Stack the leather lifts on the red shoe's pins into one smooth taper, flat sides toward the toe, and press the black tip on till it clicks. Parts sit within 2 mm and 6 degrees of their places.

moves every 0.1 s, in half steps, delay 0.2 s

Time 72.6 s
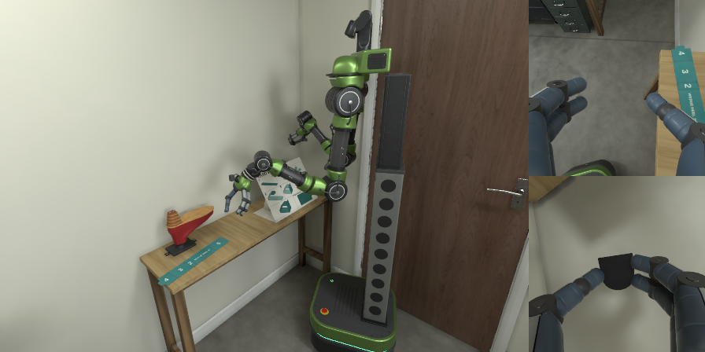C521 R546618720448570548416468456028t500478644i512523646m488522646e615627645 L462632508465574443426516566064t500541646i512460646m488460647e571627538

hold
hold
B501502501
B503508504
B506517508
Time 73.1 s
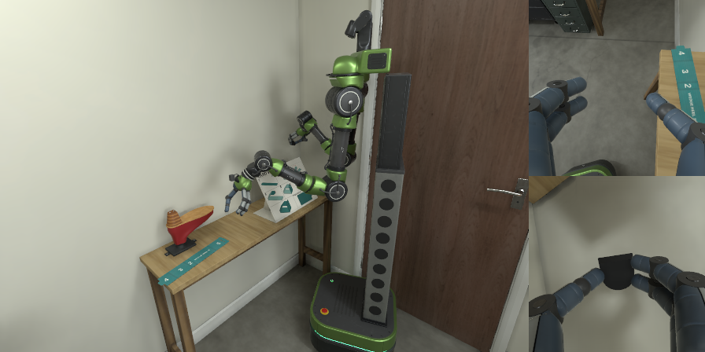C521 R546618720447570547417468455028t500478644i512523646m488522646e615627645 L462632508465574443426516566064t500541646i512460646m488460647e571627538

B509527512
B513536515
B515544519
B517551522
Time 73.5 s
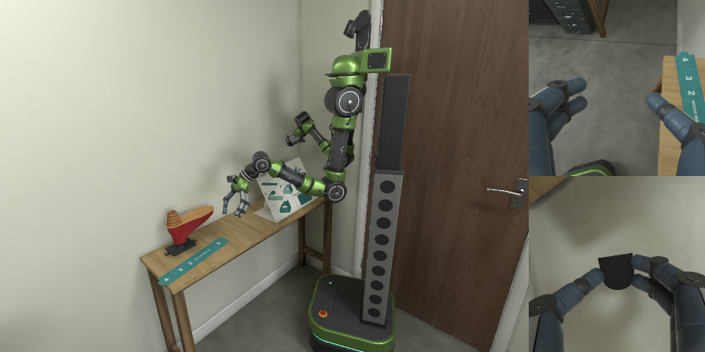C521 R539619714446570546418467453028t500478644i512523646m488522646e609627640 L460631500466574442425516564064t500541646i512460646m488460647e567627531

B519556525
B520560527
B521563528
B522565528
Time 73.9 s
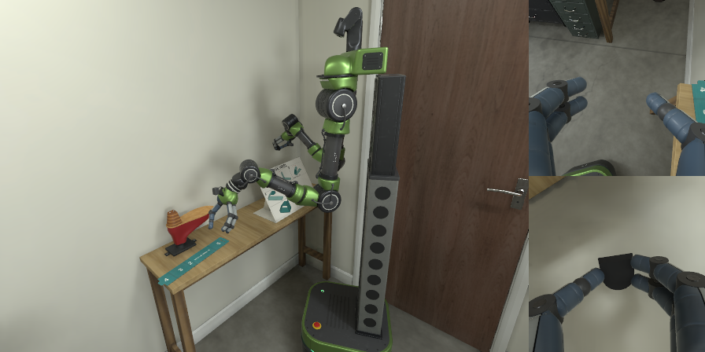C521 R515618690443570543421468448028t500478644i512523646m488522646e590627622 L450632472470574440421516559064t500541646i512460646m488460647e556627511

B522565529
B521565529
B521562528
B520558526
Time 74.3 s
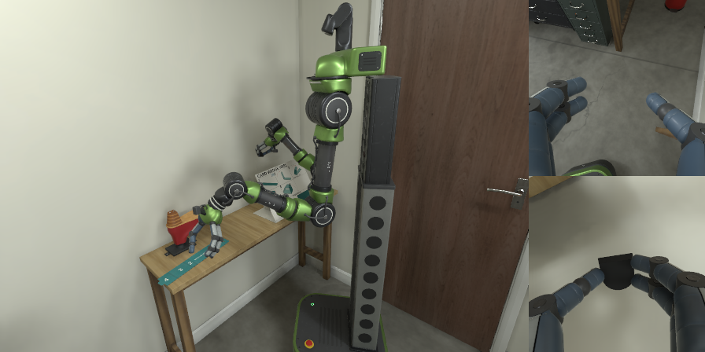C521 R487618659440570538426468442028t500478644i512523646m488522646e568627597 L441632436475574438416516552064t500541646i512460646m488460647e544627483

R504498502 B518553524
B516547521
B513540517
Rt500525490i500475490 B511531514
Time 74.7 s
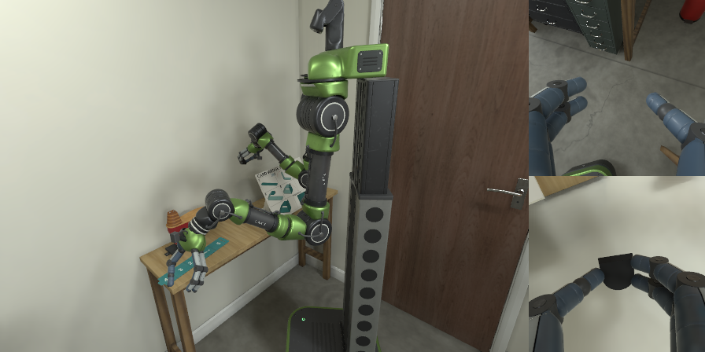C521 R464618627437570533430468436028t500478644i512523646m488522646e550627572 L436632401480574436412516545064t500541646i512460646m488460647e535627457

B508522510
B505513506
hold
hold
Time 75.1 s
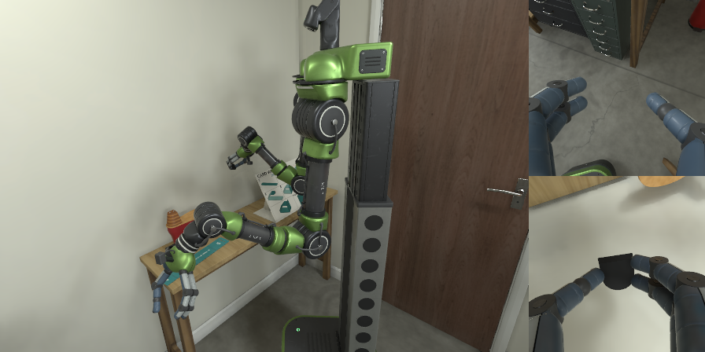C521 R453618608436570530433468433028t500478644i512523646m488522646e541627558 L434632381483574435410516542064t500541646i512460646m488460647e531627442

R503500505
hold
hold
R477506479503486493500
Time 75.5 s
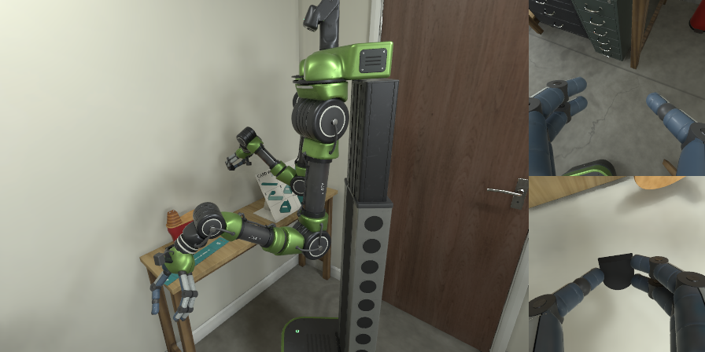C521 R452618608436570530433468433028t500478644i512523646m488522646e540627557 L435632381483574435410516541064t500541646i512460646m488460647e530627441

R453514462506470487500
R424524440510450479500
R407530425512438475500
R396532413513432472500
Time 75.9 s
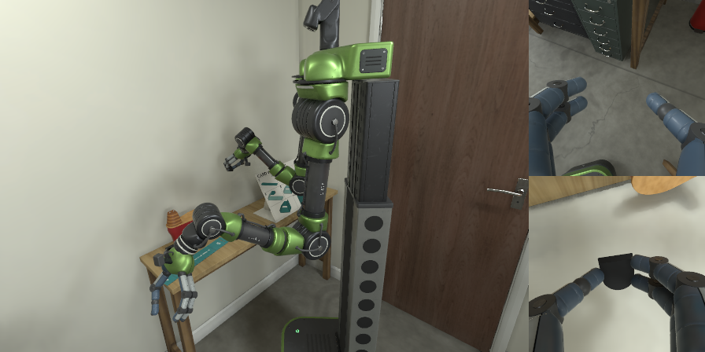C521 R448619605436572526437471428028t500478644i512523646m488522646e538627557 L434632380483574435410516541064t500541646i512460646m488460647e530627441

R392534406513432470500
R390534403514432471500
R390534403514432471500
R388534404514430471500
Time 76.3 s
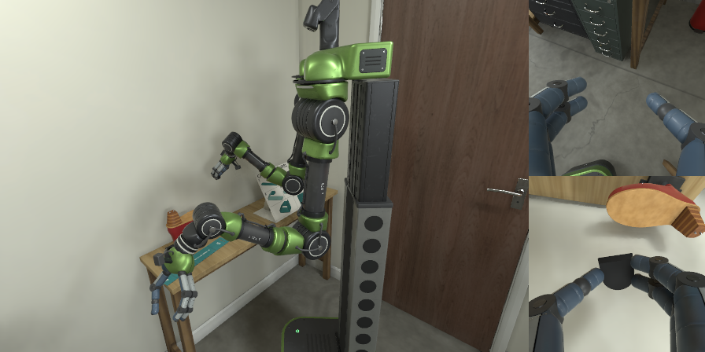C521 R431625592442581509465485408028t500478644i512523646m488522646e528625558 L434632381483574435410516541064t500541646i512460646m488460647e530627441

R389532406516430470500
R386534408516430470500
R384534409516430473500
R382538413516430473500
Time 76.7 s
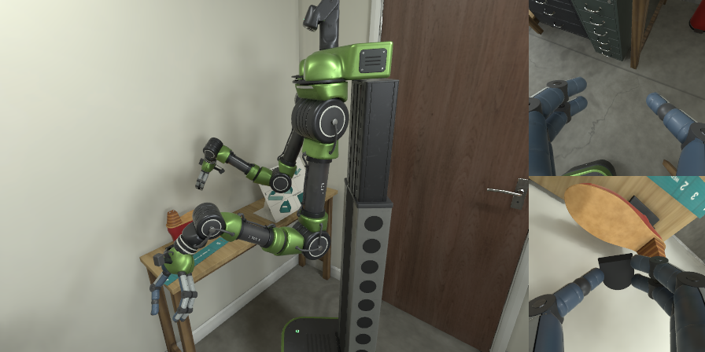C521 R412631575458591496502496400028t500478644i512523646m488522646e512620556 L434632381483574435410516541064t500541646i512460646m488460647e530627441

R382538417517430474500
R394538427515434476500
R407536437513440479500
R430530456507454486500
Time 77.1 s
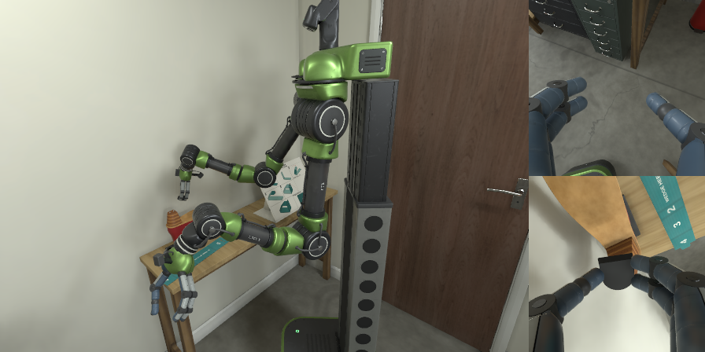C521 R391638560478597491542501409028t500478644i512523646m488522646e494610552 L434632381483574435410516541064t500541646i512460646m488460647e530627441

R451520470506466491500
R474510483
R489504495
hold
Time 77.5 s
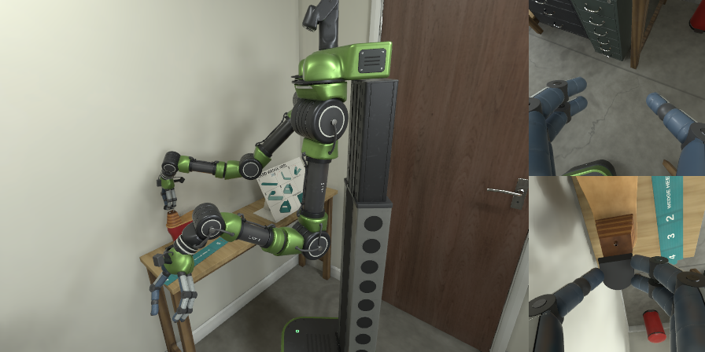C521 R377644552492599492567500426028t500478644i512523646m488522646e480599549 L434632380483574435410516541064t500541646i512460646m488460647e530627441

hold
hold
hold
hold
hold
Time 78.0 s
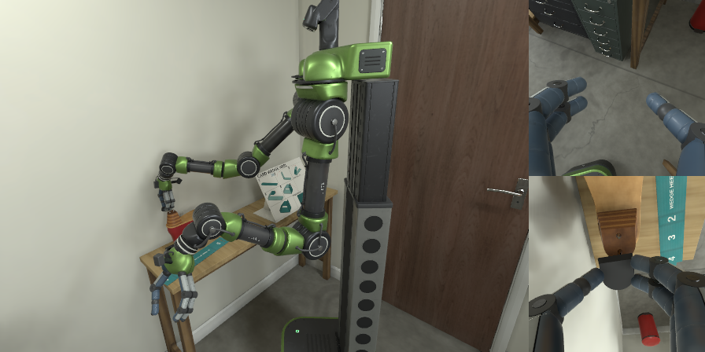C521 R376645551492599493570500428028t500478644i512523646m488522646e479597549 L434632380483574435410516541064t500541646i512460646m488460647e530627441

R504496502500498500500
hold
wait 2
R509502506502504496500
R517506511504508492500
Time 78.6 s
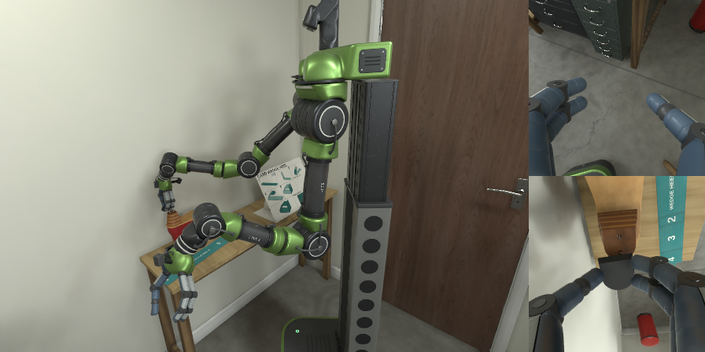C521 R376645551492599493570500429028t500478644i512523646m488522646e479598549 L434632380483574435410516541064t500541646i512460646m488460647e530627441

R522508514507510488500t500524491i500475489m500476491
R524510515507510486500
R521512513507508488500
R516514509504506492500
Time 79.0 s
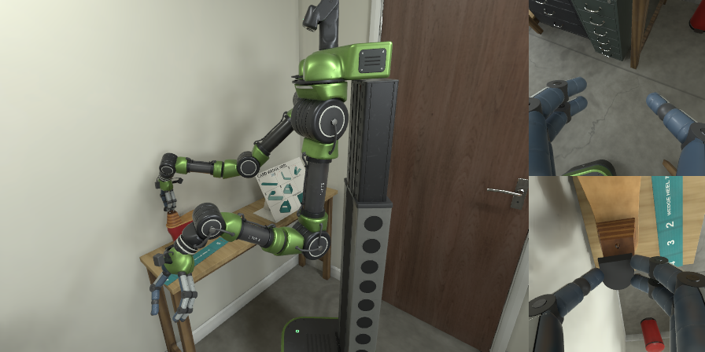C521 R378646553497600495567499426028t500477644i512522646m488521646e479597549 L434632380483574435410516541064t500541646i512460646m488460647e530627441

R508514504t500527489m500478491
R504514502
R503510501
hold
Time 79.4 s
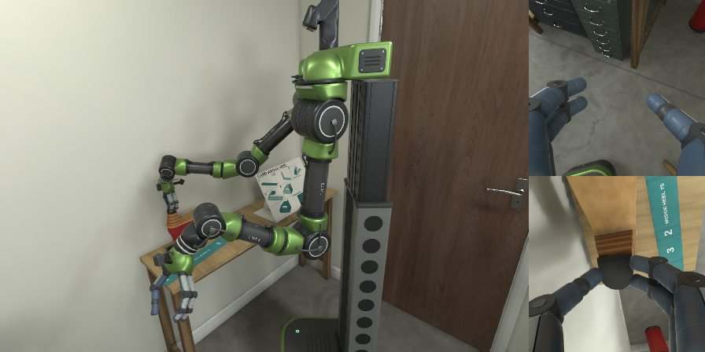C521 R380649554501600498565497424028t500476645i512521645m488521646e478596549 L434632380483574435410516541064t500541646i512460646m488460647e530627441

R502502503
hold
hold
R502504503
R502508503
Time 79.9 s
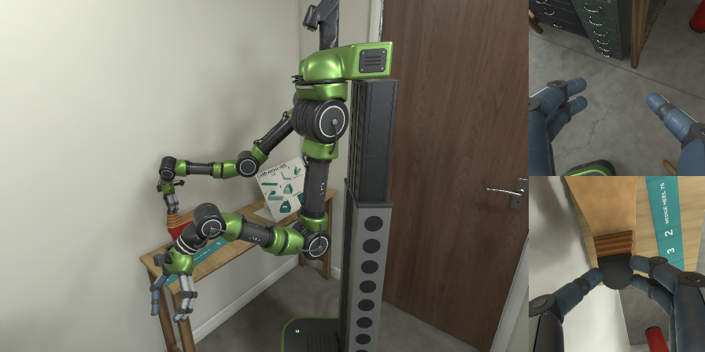C521 R381650553501600498565497424028t500477645i512521645m488521646e478596549 L434632380483574435410516541064t500541646i512460646m488460647e530627441

R502512503
R502516503
R502520503
R502522503
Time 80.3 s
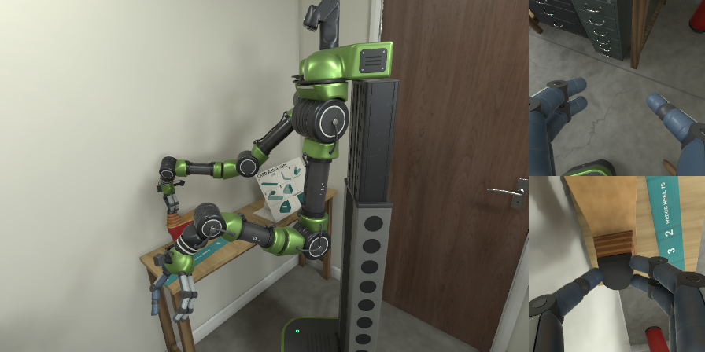C521 R381650553501600498565498424028t500477645i512522645m488521646e478596549 L435632380483574435410516541064t500541646i512460646m488460647e530627441

R502522503501500497500
Rt500528487i500478492m500478492
hold
hold
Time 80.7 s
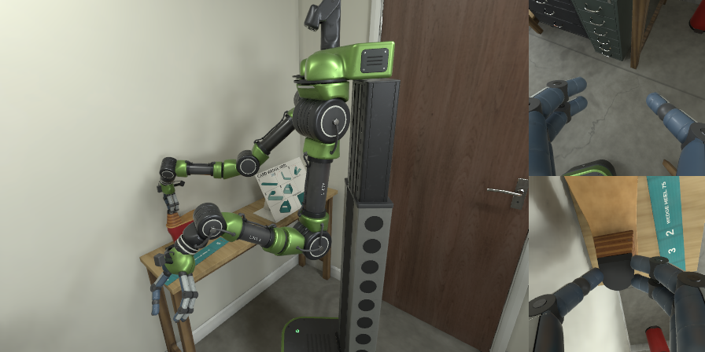C521 R380650553501600498565498424028t500477644i512522645m488522646e477596549 L435632380483574435410516541064t500541646i512460646m488460647e530627441

hold
hold
R505510504
R504502502
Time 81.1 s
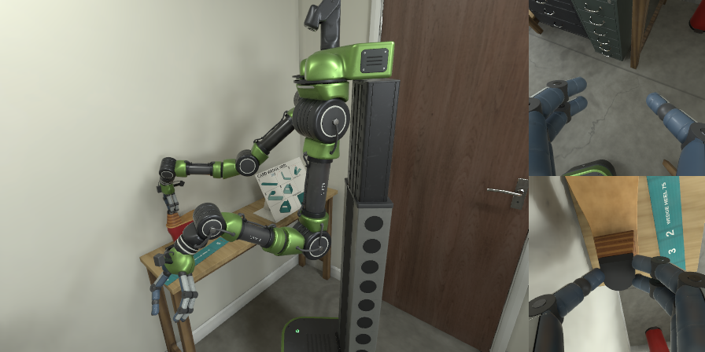C521 R380650554501600498565498424028t500478643i512523646m488523646e477595549 L435632380483574435410516541064t500541646i512460646m488460647e530627441

R504498502
R504494502
hold
hold
hold
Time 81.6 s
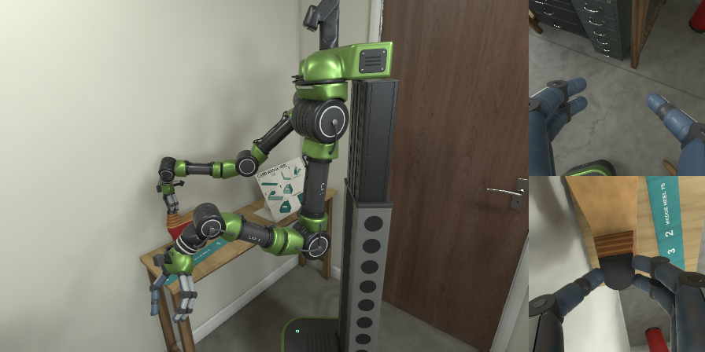C521 R380650554502600498565497424028t500479643i512523646m488523646e477596549 L434632380483574435410516541064t500541646i512460646m488460647e530627441

hold
R504494502t500520492i500482494m500482494
Rt500507498i500494499m500494499
R504492502t500499500i500501500m500501500
R504490502t500498500i500502500m500502500
R506484501499500503500t500497500i500503500m500503500
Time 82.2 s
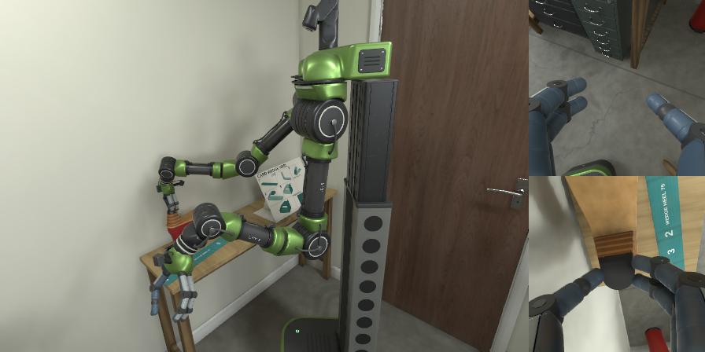C521 R380650554502600498565497424029t500478644i512524646m488524647e477596549 L434632380483574435410516541064t500541646i512460646m488460647e530627441

R509476499500500507500t500496500i500504500m500504500
R517466496498500516500t500489501i500511500m500511500
R528458491499500524500t500489501
R548450485499500539500t500491501m500508500
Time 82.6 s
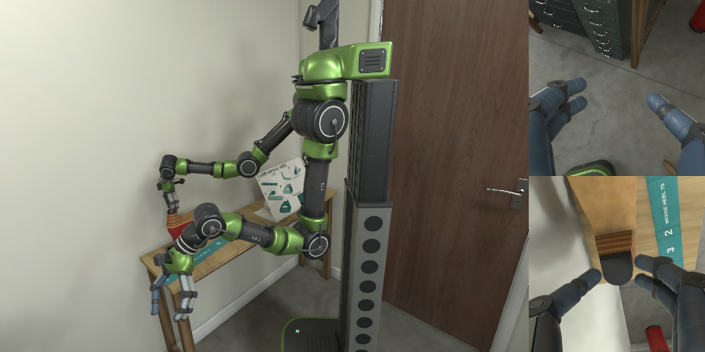C521 R381647554499600498565499424037t500474644i512527646m488527647e478597549 L435632380483574435410516541064t500541646i512460646m488460647e530627441

R565448478499500553500t500495501
R580450473499500563500
R586456474498500566500
R583464473497500564500t500499500
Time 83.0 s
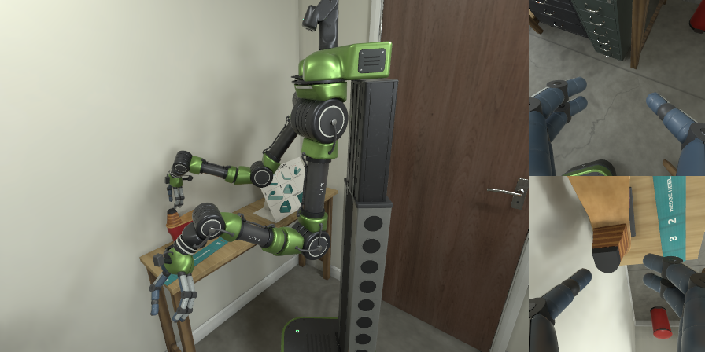C521 R388639551475597498563515424056t500463645i512536646m488536647e492609548 L434632380483574435410516541064t500541646i512460646m488460647e530627441

R575474476498500559500
R560482479498500547500
R545488485499498534500
R526492492499498520500
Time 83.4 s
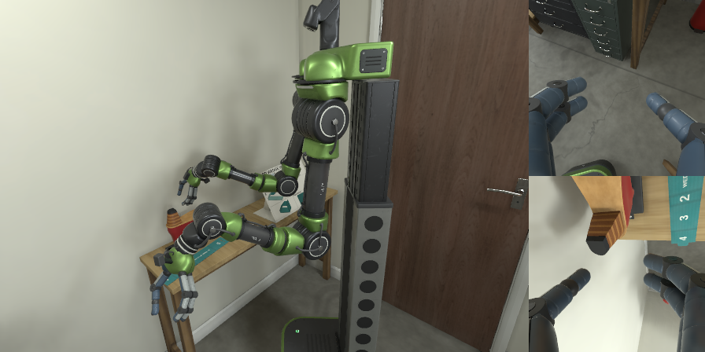C521 R400632546442582498553536424057t500462646i512536646m488536647e519623549 L435632380483574435410516541064t500541646i512460646m488460647e530627441

hold
R504498499
hold
hold
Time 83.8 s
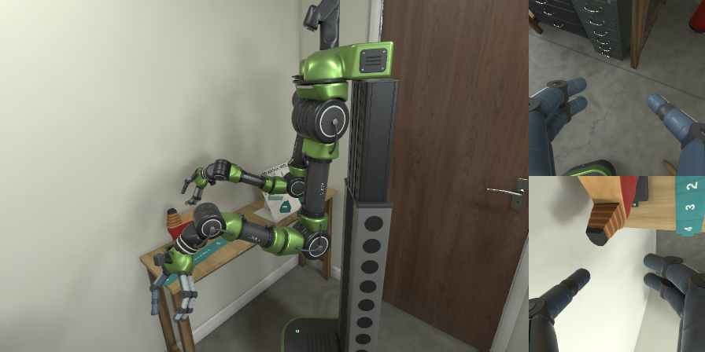C521 R404631544433574498549542424057t500462646i512536646m488536647e530625550 L434632380483574435410516541064t500541646i512460646m488460647e530627441

hold
hold
hold
hold
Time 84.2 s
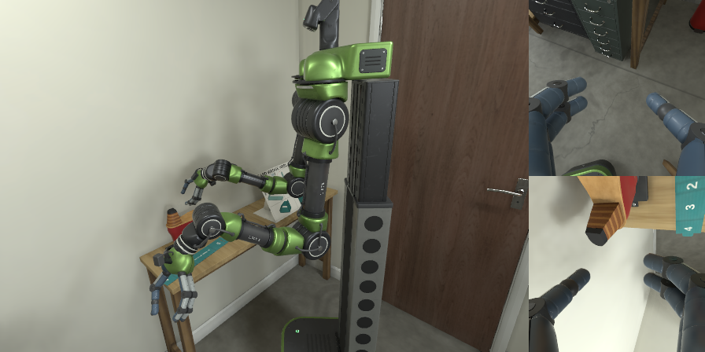C521 R404631544433574498550542424057t500462646i512536646m488536647e530625550 L434632380483574435410516541064t500541646i512460646m488460647e530627441

hold
hold
hold
hold
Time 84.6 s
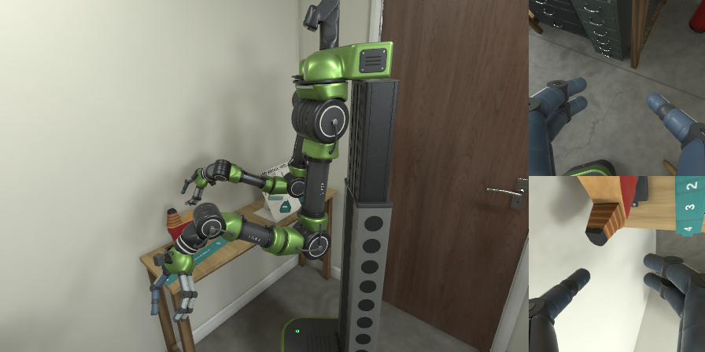C521 R404631544433574498550542424057t500462646i512536646m488536647e530625550 L434632380483574435410516541064t500541646i512460646m488460647e530627441

done
